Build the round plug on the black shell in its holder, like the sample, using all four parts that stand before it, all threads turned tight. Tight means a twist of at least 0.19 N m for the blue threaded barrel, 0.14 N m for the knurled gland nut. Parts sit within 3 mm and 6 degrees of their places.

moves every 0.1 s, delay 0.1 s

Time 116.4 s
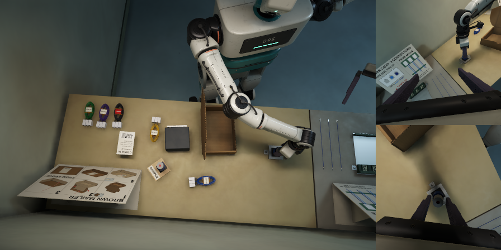C575 R615797297500600500569500573048e548713324 L680736328476564427417526550128e701689453

hold
R500500500500500500470
hold
hold
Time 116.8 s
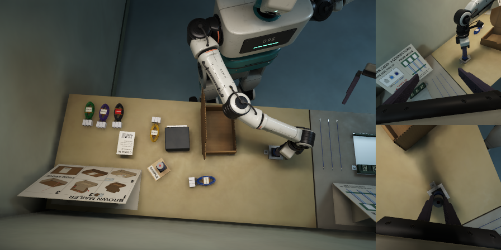C575 R615797297500600500568500573030e547713324 L680736328476564427417526550128e701689453

hold
R500501500500522500500
R500501500500544500500
R500501500500551500500
R500501500500551500500
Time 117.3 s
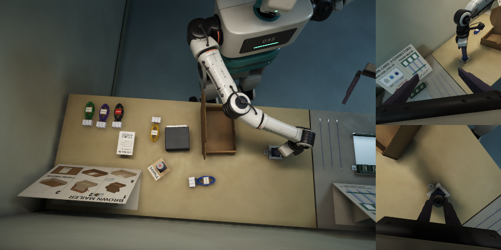C575 R615797297500600500588500547030e548713324 L680736329476564427417526550128e701689453

R500501500500551500500
R500501500500551500500
R500501500500552500500e501497500
R500501500500552500500
